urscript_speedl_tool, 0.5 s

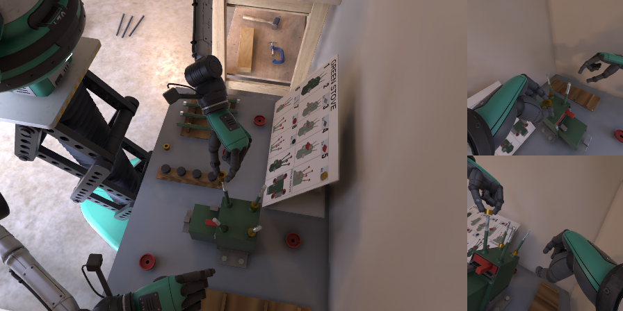R -53 653 89, 66 64 39, 69 -72 3, 20, tips 15 23 124, 15 71 125, 7 43 74, -10 40 66, -21 39 60. L -15 596 292, -15 88 -46, -76 19 62, 6, tips 16 -33 125, 15 -63 125, 7 -45 63, -10 -43 56, -22 -42 51. Base. Camera 883, 2 87 49, 100 -2 0

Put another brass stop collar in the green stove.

speedl(in_tool([0.000, 0.000, 0.000, 0.00, 0.00, 0.00]), a=5) # right
rq_move(202) # right
set_thumb([0.000, 0.000, 0.000]) # right
set_index([0.000, 0.000, 0.000]) # right
set_middle([0.000, 0.000, 0.000]) # right
set_ring([0.000, 0.000, 0.000]) # right
set_little([0.000, 0.000, 0.000]) # right
speedl(in_tool([-0.006, 0.001, 0.014, 0.00, 0.00, 0.00]), a=5) # left
rq_move(255) # left
set_thumb([0.000, 0.000, 0.000]) # left
set_index([0.000, 0.000, 0.000]) # left
set_middle([0.000, 0.000, 0.000]) # left
set_ring([0.000, 0.000, 0.000]) # left
set_little([0.000, 0.000, 0.000]) # left
set_base([0.000, 0.000, 0.000])
